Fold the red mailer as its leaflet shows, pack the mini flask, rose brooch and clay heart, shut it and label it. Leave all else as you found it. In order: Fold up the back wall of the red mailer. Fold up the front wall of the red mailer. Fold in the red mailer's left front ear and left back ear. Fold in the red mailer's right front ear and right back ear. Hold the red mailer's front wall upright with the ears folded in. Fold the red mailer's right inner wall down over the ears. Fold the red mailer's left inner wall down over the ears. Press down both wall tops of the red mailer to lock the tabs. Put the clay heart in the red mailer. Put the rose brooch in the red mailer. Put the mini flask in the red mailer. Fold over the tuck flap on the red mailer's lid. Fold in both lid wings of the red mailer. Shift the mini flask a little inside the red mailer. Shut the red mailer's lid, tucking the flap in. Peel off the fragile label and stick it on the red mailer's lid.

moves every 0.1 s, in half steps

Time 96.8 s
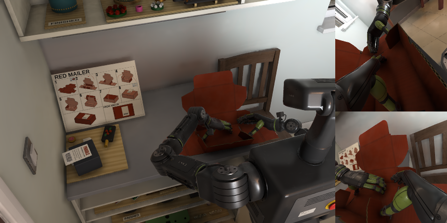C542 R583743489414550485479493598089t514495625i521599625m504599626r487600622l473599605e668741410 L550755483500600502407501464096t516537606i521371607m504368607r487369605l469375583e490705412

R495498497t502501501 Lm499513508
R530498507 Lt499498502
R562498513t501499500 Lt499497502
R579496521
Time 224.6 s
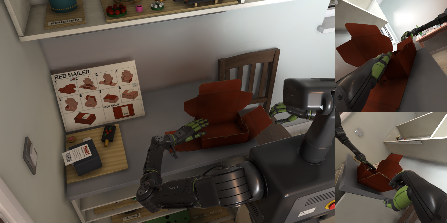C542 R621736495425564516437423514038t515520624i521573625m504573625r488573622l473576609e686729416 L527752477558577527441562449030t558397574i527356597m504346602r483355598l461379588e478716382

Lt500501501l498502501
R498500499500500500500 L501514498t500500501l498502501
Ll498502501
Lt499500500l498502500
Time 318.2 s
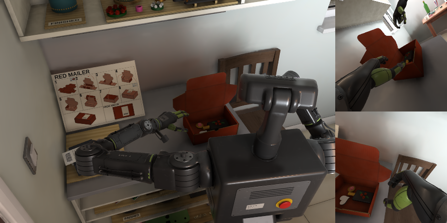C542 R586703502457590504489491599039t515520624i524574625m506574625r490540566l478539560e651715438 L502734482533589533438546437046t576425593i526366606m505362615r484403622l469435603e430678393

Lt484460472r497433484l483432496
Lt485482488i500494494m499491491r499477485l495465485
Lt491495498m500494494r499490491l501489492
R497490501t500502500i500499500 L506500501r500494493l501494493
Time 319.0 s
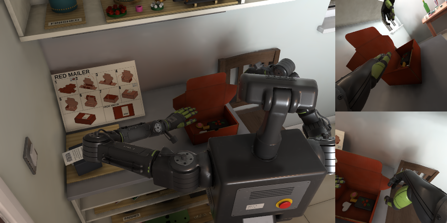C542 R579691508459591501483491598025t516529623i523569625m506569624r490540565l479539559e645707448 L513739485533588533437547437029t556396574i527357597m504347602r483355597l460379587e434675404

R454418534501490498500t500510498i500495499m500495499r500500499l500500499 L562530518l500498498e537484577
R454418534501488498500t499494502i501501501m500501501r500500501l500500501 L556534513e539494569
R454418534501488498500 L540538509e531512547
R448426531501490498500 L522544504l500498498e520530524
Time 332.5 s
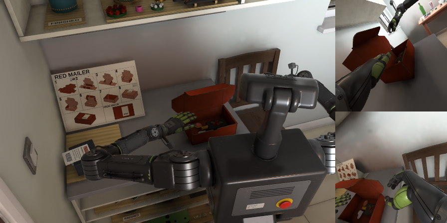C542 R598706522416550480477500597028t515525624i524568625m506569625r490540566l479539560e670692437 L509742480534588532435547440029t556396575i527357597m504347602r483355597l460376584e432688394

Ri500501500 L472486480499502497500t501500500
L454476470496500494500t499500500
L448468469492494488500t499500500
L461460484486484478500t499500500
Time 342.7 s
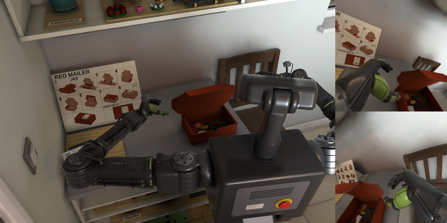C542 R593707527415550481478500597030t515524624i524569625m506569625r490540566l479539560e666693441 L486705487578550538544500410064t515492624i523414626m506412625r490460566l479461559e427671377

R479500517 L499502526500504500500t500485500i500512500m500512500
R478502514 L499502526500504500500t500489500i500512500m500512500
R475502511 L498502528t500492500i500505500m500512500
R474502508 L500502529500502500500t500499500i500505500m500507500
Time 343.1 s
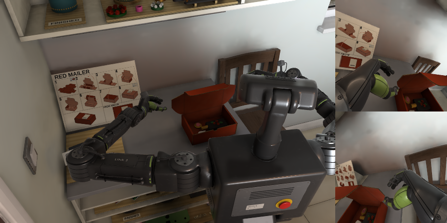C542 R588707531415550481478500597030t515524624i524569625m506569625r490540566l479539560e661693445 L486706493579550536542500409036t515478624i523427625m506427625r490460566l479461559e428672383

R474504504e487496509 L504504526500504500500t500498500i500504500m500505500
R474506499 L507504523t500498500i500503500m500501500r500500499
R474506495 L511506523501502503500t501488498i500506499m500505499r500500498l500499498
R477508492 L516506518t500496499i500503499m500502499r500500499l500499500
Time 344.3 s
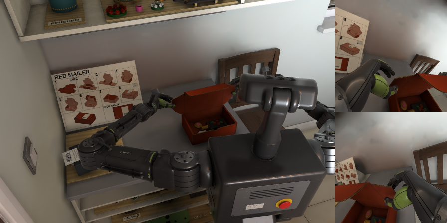C542 R572713528415550481478500598030t515524624i524569625m506569625r490540566l479539560e656696447 L497712504580550533539500408029t515475624i523431626m506431625r490460566l478461559e432677398

R497500497 L522506506
L523506506
L522506506
L514502502
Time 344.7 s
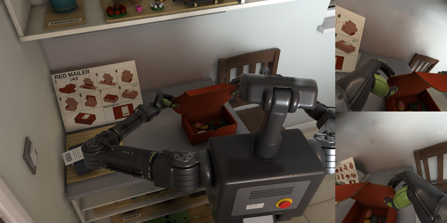C542 R572713528415550481478500598030t515524624i524569625m506569625r490540566l479539560e656696447 L501714505580550533539500408029t515475624i523431626m506431625r490460566l478461559e433680401

hold
hold
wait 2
Rt500506500i500495500m500495500 Lt500495500i500506500m500505500
hold
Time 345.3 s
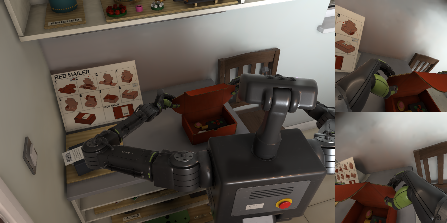C542 R572713528415550481478500598025t515527625i524567625m506567625r490540566l479539560e656696447 L502714505580550533539500408025t515473624i523434626m506433626r490460566l478461559e433681402

Ri500495500m500495500 Lt500495500i500506500m500505500
Rt500505500i500495500m500495500 Lt500496500i500506500m500505500
Rt500504500i500495500m500495500 Lt500496500i500506500m500505500
Rt500504500i500495500m500495500 Lt500496500i500507500m500505500
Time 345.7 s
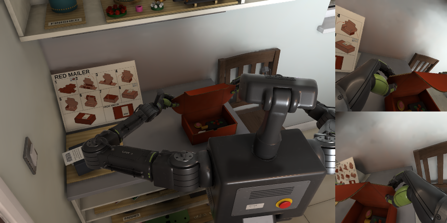C542 R572713528415550481478500598013t515532624i524561626m506561625r490540566l479539560e656696447 L502714505580550533539500408013t515468624i524441626m506439626r490460566l478461559e433681401

Rt500505500i500494500m500495500 Lt500496500i500507500m500506500
Rt500505500i500495500m500495500 Lt500496500i500507500m500505500
Rt500505500i500494500m500495500 Lt500496500m500506500
Rt500505500i500494500m500495500 Lt500495500m500506500
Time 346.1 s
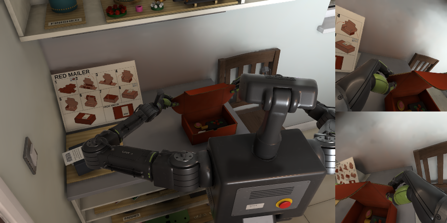C542 R572713528415550481478500598002t515538625i524555626m506555626r490540566l479539560e656696447 L502714505580550533539500408002t515464625i524448626m506446626r490460566l478461559e433681401

Rt500505500m500495500 Lt500497500i500502499
Rt500506498i499496498m500497498 Lt501487496i498509497m500505497r500500499l501500499
Rt502520491i497490495m499491494r500500498l500500498 Lt503474488i496515493m499510492r500500497l501500497
Rt504532483i496485492m499486490r500500497l501500497 Lt505465481i494520491m499515490
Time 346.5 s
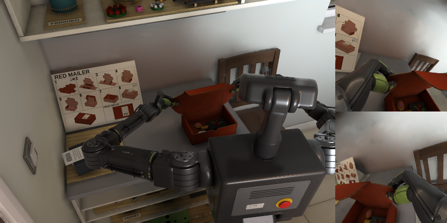C542 R571713528415550481478500598000t515540624i523552625m506553625r490540565l479539559e656696447 L502714505580550533539500408000t515462624i525450626m506448624r490460564l479461558e433681402

Rt505535481i496483492m499484491 Lr500500497
Rm500484491r500500497l501501497 Li493520490m499515491r500500497l501500498
Rt505533482i496483492r500500497 Lt505466482l501499498
Ri499482491l500500498 Lr500500497l500500498
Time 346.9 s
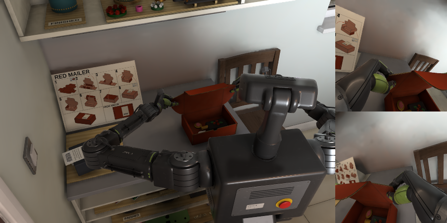C542 R571713527415550481478500598000t515541624i521552625m506553625r490540562l479540555e656696447 L502714505580550533539500408000t515461624i523450626m507449624r490460561l479460555e434681402

R503498497500504500500r500500497l500500498 L502498496500498500500i494520490r500500497l500500498
R504498491501516498500 L505500489500486500500
R505498485499528497500i497483492r500501497l500501498 L508500484499472502500r500499497l500499498
R506498483500532500500 L506498483500468500500
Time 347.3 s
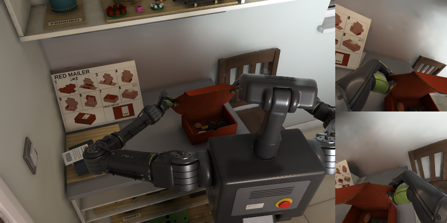C542 R572713526414551494492500600000t515541624i523552625m506554625r490540559l479540553e661694444 L502714504574551544551499414000t515461624i524450625m507448625r490460558l479460553e434686400

R503500484499530502500 L507498485500468500500
R499500482499528502500r500501498l500501498 L508498488500470500500r500499499l500499499
R498498479500530500500 L511498485502470501500
R497498477500532500500 L515498483502470501500
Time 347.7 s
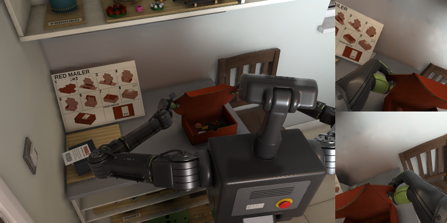C542 R572714523415551513515499599000t515541623i524552625m507554626r490542557l478541551e666692441 L503714501562551560570500428000t514461624i524451625m507448625r490459557l478459551e436693401

R494498475499534502500i495484492m498482489r499501499 L520498481501468498500r499499499
R491498472499536502500 L526498481501466498500e535534543
R484496468501534503500 L534496485500468500500
R477496468501530503500 L540496485500470500500
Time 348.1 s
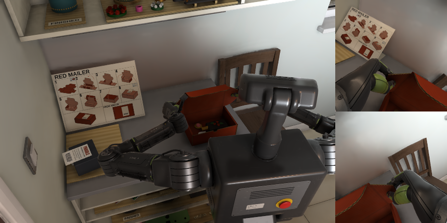C542 R572714519420551533537499593000t515542623i527551625m507555626r490542556l478542551e664703437 L505714498546550573584500446000t514460623i524450626m507447625r490458556l478459551e442700408

R469496468499524502500 L544498490500476500500t507468483m497517490r500499500
R466496473499518502500 L545498494500484500500
R475496482501510503500t504531483i491482491r500501500 L532498497500492500500i493523489m498514492
R483496490m498486492
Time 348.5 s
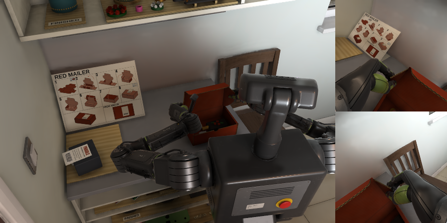C542 R569713515426550546552500585000t517540624i527554626m506552624r490543556l478542551e658709438 L510713497533550580592500462000t516461624i524448626m506450624r490457556l478459551e452706416

R485498493500496500500t503533482i491480490
Lt504466482m499512493
R488496492t502524489i495485494m498490495 L514498498t503475489i496517493m500508496
R491492485t500507498i498496499m499497499 L518496490t501492498i499505499m500503499
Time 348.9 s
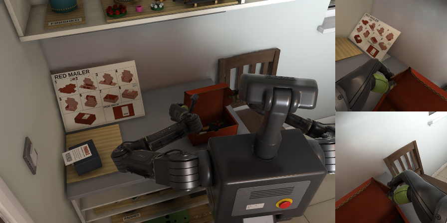C542 R569713515426550545552499585000t518540624i526554626m508552624r490543556l478542551e657710438 L511713497533550580592500462000t516462624i520448626m506449624r490457556l478459551e452706416

R493490477t500499500i500501500m500501500 L520494485t500501500i501499500m499499500
R490494478499494502500t500497500i500503500m500503500 L523494489500506500500t500503500i503497501m500497500
R486496483500492500500t500495499i500505499m500506499 L523496493500508500500t500505499i501494500m500494500
R484498486t498482499i500518499m500516499r500500503l500499501 L523498497500508500500t499517499i501481499m500481500r500502504l500501504
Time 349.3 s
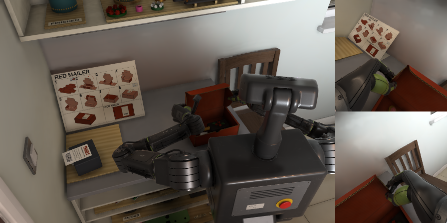C542 R568712511425550543550499587009t518535624i527562626m508557624r490543556l478542551e658710437 L514712494535550579591500459007t516466624i523442628m506445624r490457556l478459551e453707417

R485498489500494500500t498467498i498529497m499529500r500499504l501498505 L521500498500508500500t499530499i500469496m500476501r500501504l500501503
R485498489t498474500i495524497m499525501r500496505l500499504 L521500498t499523500i500467493m500474501r500502507l501502506e503496508
R488498488500496500500t499486500i495521495m499517501r500498506l500499503 L520498496500506500500t499512500i499474492m500483501l501501504
R490498489500496500500t499498501i498505500m499507501r500500504l501498503 L517498497500506500500i500494499m500490500r500501505l501501504
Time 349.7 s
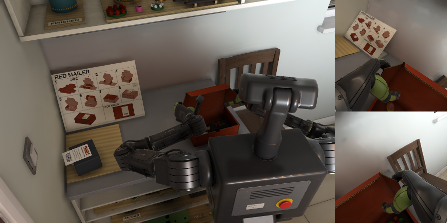C542 R565712509424550541547499588066t515508624i522592622m507586625r490540563l478540555e657710437 L518713494538550578590500456065t515491624i523406621m506415625r490460563l479461558e454707418

R490498489498494499500i501497502r500501503 L514498498i500506503m500495499r500500502
R487498490t500501500i502492503r500500502l501499503 L514498498500504500500i501510504r500500502
R489498491500496500500i501493502m500498500 L514498498500504500500l500500501
R489498491i501492501m500497500r500500501 L514498498i500507501m501503500
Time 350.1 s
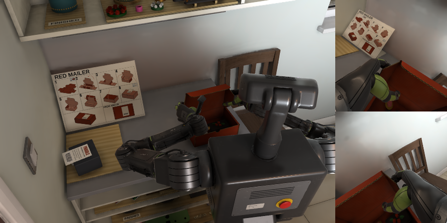C542 R563712507423550539545500589065t515509624i523590625m506588626r490540565l479538559e657710438 L520713494540550577589500454065t515491624i524410624m506411624r490460566l478461559e455708419

R492500490i501491501m500497500r500500501l500501501 L512498497i500508501r500500501
R492500490i501490500 L511498496i500509501m501504501
R493498490i501489500m500498500 L511498496i500510501m500504501
R493498490 L511500494i500510501
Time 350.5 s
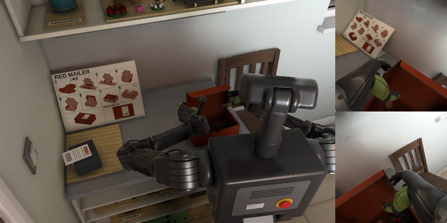C542 R563712506423550539545500589062t515509624i524588625m506585626r490540566l479539559e657711437 L521712493539550577589500455062t515491624i523412625m507415625r490460566l478461560e457708420

R492498490i500489500 L513500495i501510501m500503500
R490498489i500489500 L512498497i501511500
Ri500488500 L511498496m500501500
R491498491i501487500 Li500511500m500499500
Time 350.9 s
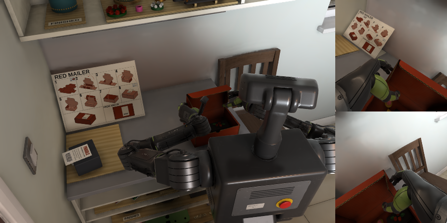C542 R563712505423550540545500589062t515509624i523588625m506584626r490540566l479539559e656711437 L522712493539550577589500455060t515491624i524413626m507417625r490460566l478461560e457709420

Li500511500
Ri501486499 Li500512500
hold
Li500511499
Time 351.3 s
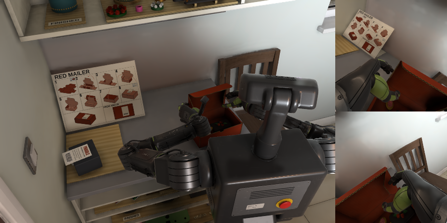C542 R562712505423550539545500589056t515509624i524577625m506584626r490540566l479539559e656712437 L523712492540550577589500454058t515491624i524419626m507416625r490460566l478461560e458709420

R498500499i500497500 L504500500
Ri500500501 Li500503499
Ri500503501 Li500501500
Ri499504500 Li500499500
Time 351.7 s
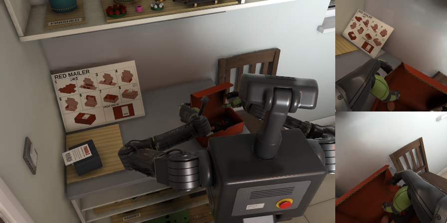C542 R561712505422550538544500590057t515509624i524577625m506584626r490540566l479539559e656712437 L523713493540550577589500454056t515490624i524422625m507416625r490460566l478461560e458709420

Ri499505500 Li500498500
Ri499505500 Li500497500
Ri500504500 Li500497500
Ri500503500 Li500497500
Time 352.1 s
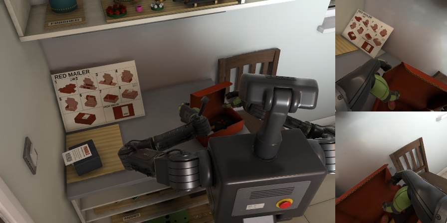C542 R561712505422550538544500590060t515509624i523583625m506584626r490540566l479539559e656712437 L523713493540550577589500453058t515490624i524418625m507416625r490460566l478461560e458709420

hold
Li500498501
Ri501501500
hold
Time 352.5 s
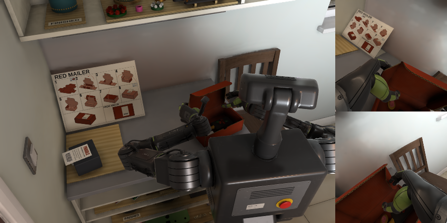C542 R562712505422550538544500590061t515509624i524585625m506584626r490540566l479539559e656712437 L523713493540550577589500453060t515490624i524415626m507416625r490460566l478461560e458709420

Ri501500500
hold
R500498500t500508500i500492500m500493499 L498498499500502500500t500492500i500498499m500507500
R503498508t500513500i500488500m500488499 L495498502500504500500t500487500m500512500
R508498517500498500500i500488500m500488500e507488503 L490498502500506500500m500512500
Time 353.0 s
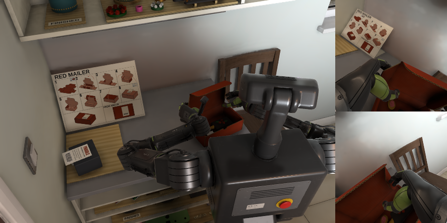C542 R562712506422550538544500590049t515515624i524581625m506578625r490540566l479539559e656711437 L523713493541550576588500452052t515484624i524414625m507420626r490460566l478461560e457708420

R513498515t500509500i500489500m500496500e515484500 L488498503500508500500t500501500i500501500m500500499
R519498511500498500500t500502500i500495500m500496500 L487498505500508500500t501495499i499507500m499501498r500500498l501500499
R520498509500498500500t500502500i500496500m500497500 L487498505500508500500t502479495i499517499m499509497r500500497l501500497
R520498509500498500500m500498500 L487500505500508500500t503465489i498522497m499518495r500500497
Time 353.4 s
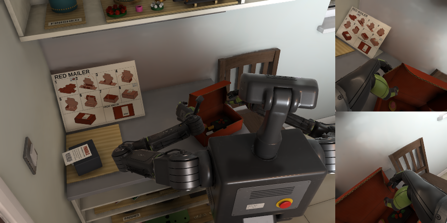C542 R566712509422550537543500590033t515522624i524571625m506571625r490540566l479539559e660708437 L520713494546550573585500447036t516475623i523420625m506426624r490460565l479461559e452706416

R520498514500498500500t500506499i499496499m500498499r500500498l500500499 L487500505500508500500t503469489i499519497m500517495r500500497l501500497
R519498515r500500497l500501498 L487500505500508500500t502481492i499514497m500514496r500500497l501500497
R517498516502498501500t500506499i500497499m500497499r500500497 L489498506500508500500t497525508i502496502m501492504r500500502l500500502
R517498516i500497500r500500497l500501498 L487498505500508500500t497530508i502494503m500490505l500500502
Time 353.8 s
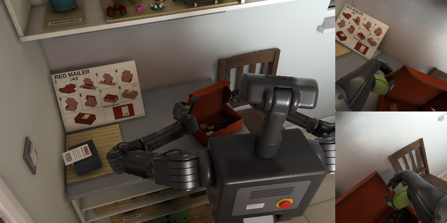C542 R570712512421550536541500591025t515528623i523567624m506569624r490540564l478540558e663707436 L518713496550550570581500442002t517455618i523436623m506439622r490460562l479461556e448704413

R515498516500498500500t500504499i500497500m500497500l500500498 L487500500500508500500t497533507i502493503m500488505l500501503
R510498516t500495501i500503501m500502501r500500502l500500502 L484500497500506500500t499510502i500498501m500497501r500500503l500500502
R509498515500498500500r500500502l500500502 L485498495500508500500t500497500
R508498512500498500500r500500502 L487498494500508500500m500502499r500500501
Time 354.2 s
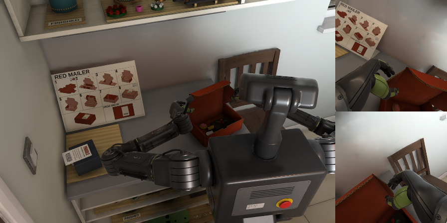C542 R572713516420549535540500592027t515527624i523568625m506569625r490540564l478540558e664705436 L515713496554550567578500437036t515481625i524430626m506429626r490460566l479461559e444701409

R507498510r500500502l501500501 L487498494500508500500e482482483
R507498510500498500500 L485498493500508500500e480480482
R507498510 L485498495500508500500e482484481
R506498507l500499501 L487498494500506500500e486488483
